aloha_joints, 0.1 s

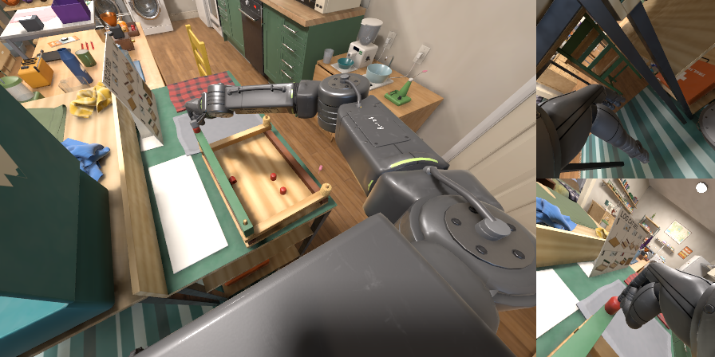R joints 83 28 -96 77 45 -34 57, 688 -58 1006, 27 18 -95, 90 30 31, 0, tips 18 37 67, 14 41 105, 5 36 63, -9 34 56, -19 33 51. L joints -64 54 -13 117 -49 -29 97, 140 320 720, 0 0 -100, -100 0 0, 81, tips 13 10 103, 18 -89 104, 3 -90 105, -11 -90 102, -24 -88 86. Torso joints 771. Base. Camera 113 -32 1436, 50 -26 -83, -47 -88 0
[-1.113, 0.943, -0.232, 2.040, -0.860, -0.514, 1.698, 1.00, 0.013, 0.010, 0.103, 0.018, -0.089, 0.104, 0.003, -0.090, 0.105, -0.011, -0.090, 0.102, -0.024, -0.088, 0.086, 1.445, 0.493, -1.680, 1.345, 0.786, -0.589, 1.002, 0.00, 0.018, 0.037, 0.067, 0.014, 0.041, 0.105, 0.005, 0.036, 0.063, -0.009, 0.034, 0.056, -0.019, 0.033, 0.051, 0.771, 0.000, 0.000, 0.000]

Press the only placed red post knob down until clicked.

[-1.112, 0.946, -0.234, 2.043, -0.854, -0.517, 1.696, 1.00, 0.013, 0.010, 0.103, 0.018, -0.089, 0.104, 0.003, -0.089, 0.105, -0.011, -0.090, 0.102, -0.024, -0.088, 0.086, 1.496, 0.438, -1.726, 1.269, 0.978, -0.645, 0.859, 0.00, 0.018, 0.037, 0.067, 0.014, 0.038, 0.104, 0.005, 0.036, 0.062, -0.009, 0.034, 0.056, -0.019, 0.033, 0.050, 0.771, 0.000, 0.000, 0.000]
